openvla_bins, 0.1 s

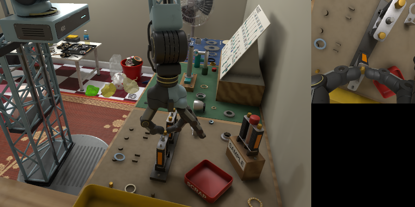R 31 90 741, 0 84 54, 99 -7 12, 6, tips 0 -16 158, 30 110 168, 0 13 160, -30 110 168. Base. Camera 1359, 0 -84 -54

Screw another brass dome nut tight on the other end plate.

128 128 128 128 157 147 0 128 128 128 128 126 129 128 128 128 128 126 129 128 128 128
